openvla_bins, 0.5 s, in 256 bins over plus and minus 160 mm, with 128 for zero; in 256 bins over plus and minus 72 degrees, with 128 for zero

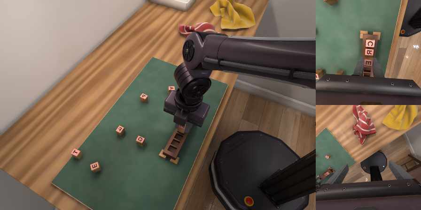R 302 -417 619, 0 58 82, 85 -43 31, 110. L 75 64 614, 0 58 82, 88 39 -27, 21. Base. Camera 604, 0 -58 -82

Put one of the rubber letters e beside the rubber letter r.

128 128 128 128 128 128 255 128 135 138 128 128 128 27 128 128 128
